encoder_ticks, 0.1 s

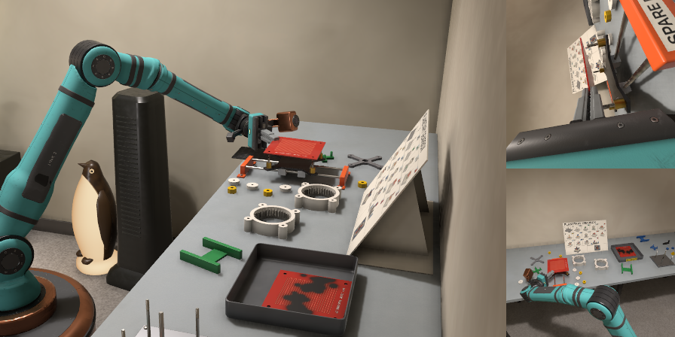R joints -21 27 94 -87 92 31, 881 83 93, 32 -95 -3, -1 2 -100, 3. Base. Camera 358 -1676 687, 23 91 -35, 97 -24 2
1804,2354,3120,1056,3093,2405,3,0,0,2048

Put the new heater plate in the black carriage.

1804,2359,3124,1053,3094,2414,0,0,0,2048
